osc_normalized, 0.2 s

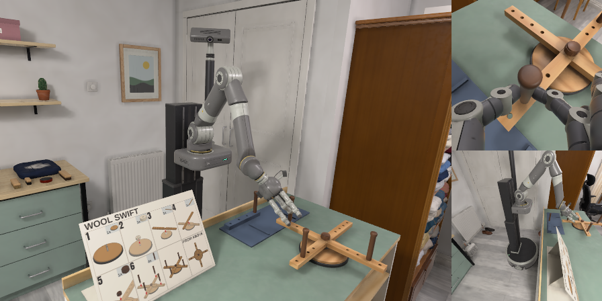R 624 59 139, 55 46 -70, 66 -75 3, 13, tips 0 -20 175, 30 102 174, 0 16 177, -30 96 176. Base. Camera 1265 -997 710, -69 68 -25, 70 72 4

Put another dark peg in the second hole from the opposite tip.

[0.001, 0.000, -0.029, 0.000, 0.000, 0.000, 1.00, 0.000, 0.000, 0.000, 0.000, 0.000, 0.000, 0.000, 0.000, 0.000, 0.000, 0.000, 0.000, 0.000, 0.000, 0.000]
